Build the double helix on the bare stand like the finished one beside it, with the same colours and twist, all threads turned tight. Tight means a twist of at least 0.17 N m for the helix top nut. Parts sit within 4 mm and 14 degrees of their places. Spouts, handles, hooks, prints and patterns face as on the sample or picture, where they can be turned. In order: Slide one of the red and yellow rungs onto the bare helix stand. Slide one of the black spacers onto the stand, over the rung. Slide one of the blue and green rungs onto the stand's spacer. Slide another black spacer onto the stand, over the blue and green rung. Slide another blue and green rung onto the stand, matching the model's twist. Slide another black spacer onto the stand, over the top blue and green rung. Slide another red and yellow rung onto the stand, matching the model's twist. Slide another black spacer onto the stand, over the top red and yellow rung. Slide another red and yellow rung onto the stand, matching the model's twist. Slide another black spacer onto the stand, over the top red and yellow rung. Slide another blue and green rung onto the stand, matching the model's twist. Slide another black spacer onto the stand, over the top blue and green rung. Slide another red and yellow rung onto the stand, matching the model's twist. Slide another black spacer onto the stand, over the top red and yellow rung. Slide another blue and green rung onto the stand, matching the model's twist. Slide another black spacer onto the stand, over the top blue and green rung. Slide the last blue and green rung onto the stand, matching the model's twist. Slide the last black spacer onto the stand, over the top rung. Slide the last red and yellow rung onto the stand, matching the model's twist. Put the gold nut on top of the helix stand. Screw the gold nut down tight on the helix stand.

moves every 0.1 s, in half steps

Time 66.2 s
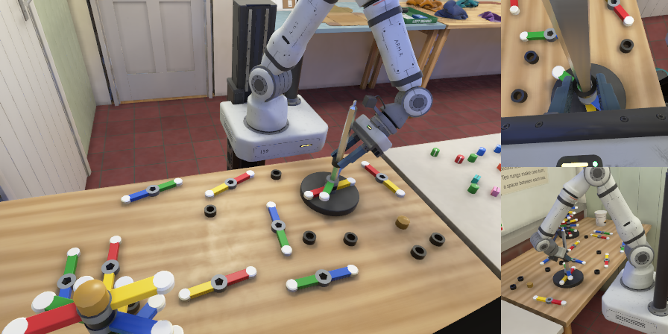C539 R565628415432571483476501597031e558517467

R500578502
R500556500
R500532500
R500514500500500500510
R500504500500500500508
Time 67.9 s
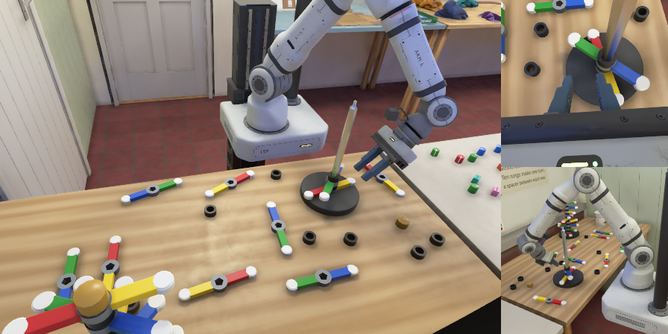C539 R580630408437576486479501598031e565523461

R498512385505496481500
R480518384503494481500
R466522388501492484500
R459524391502492486500
R453528394502494490500
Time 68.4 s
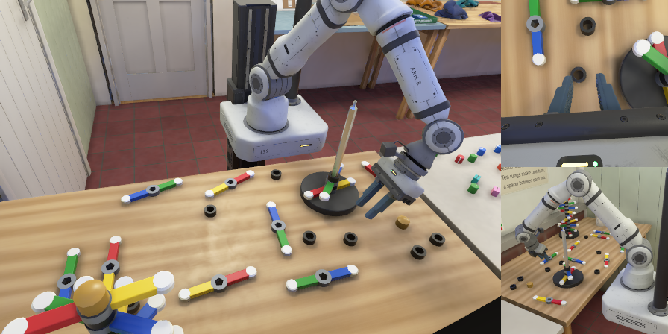C539 R574635376451586486474500597031e561529447

R448532397501494494500
R444536399
R443538404
R449534419
R458526438
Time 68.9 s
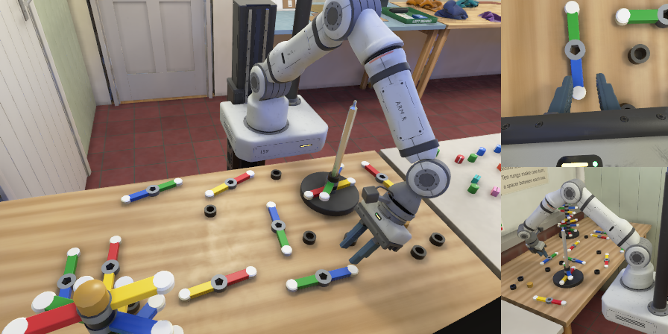C539 R562643354452587486472500596031e557539431

R476514465
hold
hold
hold
R496524499
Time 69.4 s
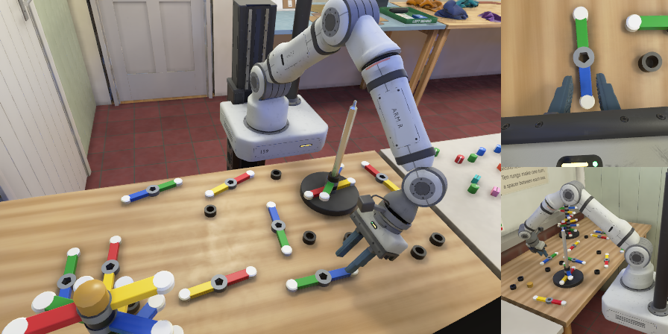C539 R559644350452587485472501596031e555542428

R494548499
R492554499
R494540499500500500484
R496522501
R500510500
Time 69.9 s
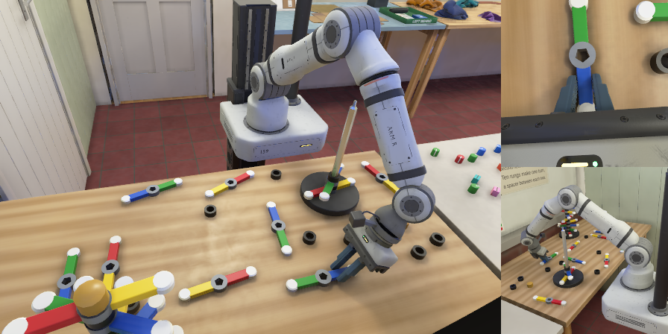C539 R558655349452587485472501596019e556547424

hold
R500502500
hold
R500502500500500500496
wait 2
R499474504500504500505
R495444509500508500500
R492416524498520500500
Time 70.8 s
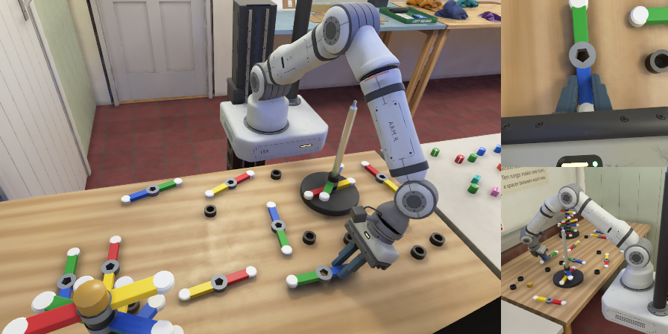C539 R558652350452587486474501596018e555544426

R486408539498532502500
R485408547500538502500
R485414549502540502500
R485418549502542502500
R488422551500542502500
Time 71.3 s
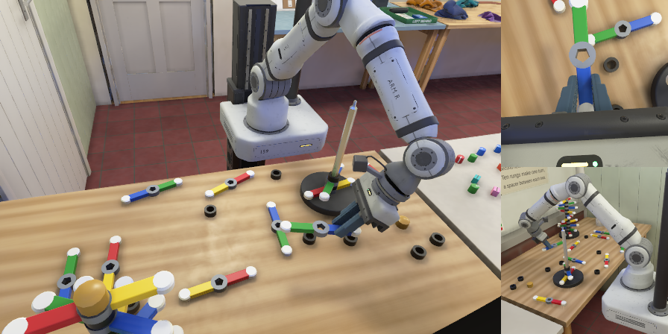C539 R554627362450586503507501600018e551533435

R490422552500540502500
R492422556502540502500
R496422555502540502500
R499424557502542502500
R503422560502542502500
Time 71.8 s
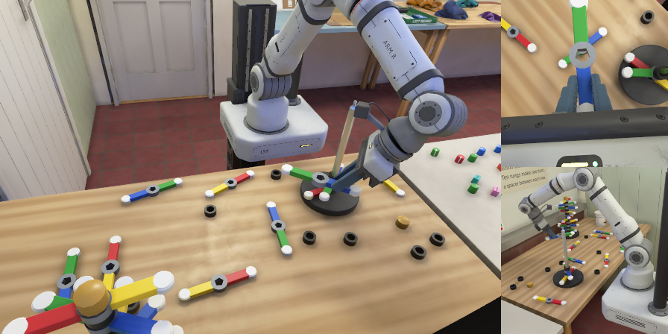C539 R552607376453586521542501591018e546525443

R508422564502540502500
R514422565500540502500
R518424566500540502500
R522430563502540500500
R525438559502540500500
